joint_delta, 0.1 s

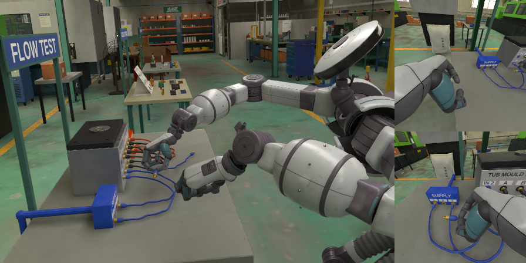R joints 131 37 -103 95 -101 34 -110, 853 31 109, -10 56 -83, 99 14 -3, 0, tips 25 46 134, 28 65 136, 9 56 78. L joints 149 100 -103 132 -104 56 -107, 599 400 206, 23 -52 -83, -91 -41 1, 9, tips 24 -38 133, 26 -79 135, 9 -54 93. Torso joints 312. Base. Camera 387 1325 667, 21 -94 -28, -98 -20 -5

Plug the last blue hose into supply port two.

R499485497536334551741500t502516491i503485490m500500500 L499500498500499498500501t500500500i499499500m500500500 T501 B500500500
